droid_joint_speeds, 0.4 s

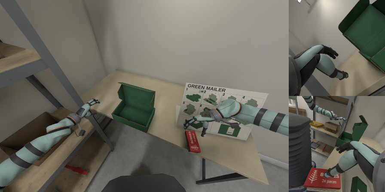R joints 35 85 -52 105 -58 67 107, 347 -278 128, -42 33 -85, 45 88 12, 76, tips 13 -5 104, 18 84 105, 4 84 105. L joints 8 57 -19 111 16 -8 42, 514 271 141, 64 -30 -71, -64 30 -70, 60, tips 13 -3 104, 18 -76 105, 3 -76 106. Torso joints 264. Base. Head -3 39. Camera 132 -4 613, 71 -4 -71, -5 -100 0

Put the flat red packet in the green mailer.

[0.26, -0.11, -0.22, -0.09, -0.51, 0.53, -0.38, 0.05, 0.000, 0.000, 0.000, 0.000, 0.000, 0.000, 0.000, 0.000, 0.000, 0.00, 0.00, 0.00, 0.00, 0.00, 0.00, 0.00, 0.25, 0.000, 0.000, 0.000, 0.000, 0.000, 0.000, 0.000, 0.000, 0.000, 0.000, 0.000, 0.000, 0.000, 0.00, 0.00]
